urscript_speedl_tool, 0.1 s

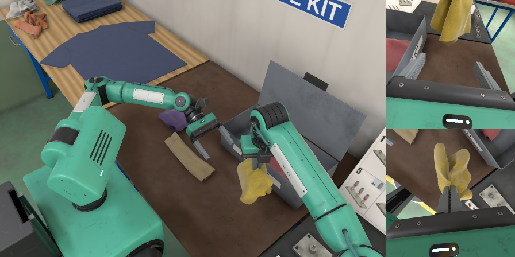R 171 757 587, -2 100 9, 100 1 6, 2. L 71 851 735, 56 38 -74, -80 1 -60, 98. Base. Camera 1012, -1 71 70, 100 2 0

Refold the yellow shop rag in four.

speedl(in_tool([0.000, 0.000, 0.000, 0.00, 0.00, 0.00]), a=5) # right
rq_move(255) # right
speedl(in_tool([0.096, -0.054, 0.006, -0.34, -0.07, 0.16]), a=5) # left
rq_move(27) # left
set_base([0.000, 0.000, 0.00])
